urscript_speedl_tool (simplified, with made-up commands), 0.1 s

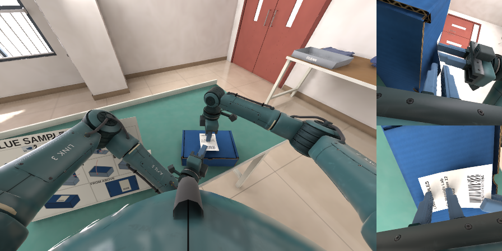R 93 470 385, -1 100 -5, -2 -5 -100, 25. L 67 461 308, 44 12 89, 0 -99 13, 9. Base. Head 0 46. Camera 562, 0 72 70, 100 0 0

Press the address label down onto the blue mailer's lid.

right: speedl(in_tool([0.000, 0.000, 0.000, 0.00, 0.00, 0.00]), a=5)
right: rq_move(196)
left: speedl(in_tool([-0.007, 0.005, -0.011, 0.00, 0.00, 0.00]), a=5)
left: rq_move(224)
set_base([0.000, 0.000, 0.00])
set_head([0.00, 0.00])
